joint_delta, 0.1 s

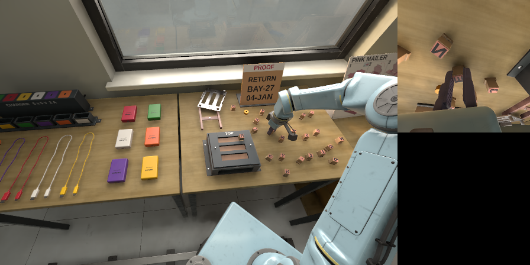R joints -8 44 27 100 -40 49 -35, 532 237 25, 0 0 -100, -95 32 0, 18. Torso joints 501. Base. Camera -4 229 628, 45 35 -82, 62 -78 0

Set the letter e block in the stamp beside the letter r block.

R501497501500501503498495 B500500500
